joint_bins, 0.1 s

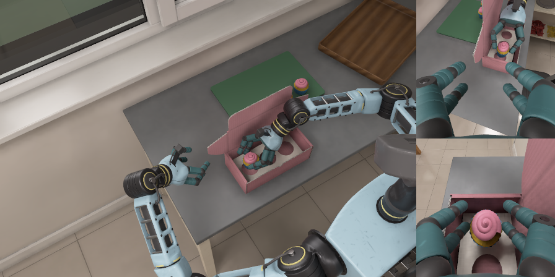R joints 67 33 -77 103 -90 47 -115, 462 74 883, 7 76 -64, 100 -10 0, 49, tips 19 -33 131, 19 32 131, -19 33 131, -19 -32 131. L joints 43 59 -16 96 -68 90 -140, 493 256 1021, 16 -76 -63, -98 -21 0, 55, tips 19 36 131, 19 -36 131, -19 -36 131, -19 36 131. Torso joints 616. Base. Camera 4 474 2031, 45 -25 -86, -58 -82 -6

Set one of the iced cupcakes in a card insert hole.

124 127 127 124 128 126 123 111 128 128 128 128 128 128 128 128 128 128 128 128 128 128 128 128 128 128 128 126 128 128 128 128 128 128 128 128 128 128 128 128 128 128 128 128
